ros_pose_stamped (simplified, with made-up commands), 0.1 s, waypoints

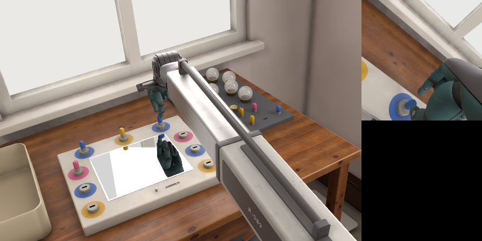R 818 -430 876, -3 0 -100, 89 -45 -3, 5, tips 15 30 122, 16 68 122, 7 32 71, -8 29 66, -17 31 58. Base. Camera -5 374 1566, 57 -62 -54, -78 -62 -10
pose: {position: {x: 0.8178, y: -0.4301, z: 0.8760}, orientation: {x: -0.852, y: -0.524, z: 0.012, w: 0.009}}
gripper: {position: 0.0050}
thumb: {thumb_x: 0.0151, thumb_y: 0.0301, thumb_z: 0.1223}
index: {index_x: 0.0160, index_y: 0.0677, index_z: 0.1225}
middle: {middle_x: 0.0074, middle_y: 0.0325, middle_z: 0.0711}
ring: {ring_x: -0.0076, ring_y: 0.0290, ring_z: 0.0659}
little: {little_x: -0.0173, little_y: 0.0311, little_z: 0.0577}
base: {forward: 0.0000, left: 0.0000, turn_left: 0.000}

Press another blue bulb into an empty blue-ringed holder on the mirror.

pose: {position: {x: 0.8330, y: -0.4409, z: 0.8756}, orientation: {x: -0.852, y: -0.524, z: 0.012, w: 0.009}}
gripper: {position: 0.0101}
thumb: {thumb_x: 0.0152, thumb_y: 0.0257, thumb_z: 0.1222}
index: {index_x: 0.0158, index_y: 0.0695, index_z: 0.1227}
middle: {middle_x: 0.0062, middle_y: 0.0346, middle_z: 0.0814}
ring: {ring_x: -0.0086, ring_y: 0.0299, ring_z: 0.0703}
little: {little_x: -0.0177, little_y: 0.0314, little_z: 0.0668}
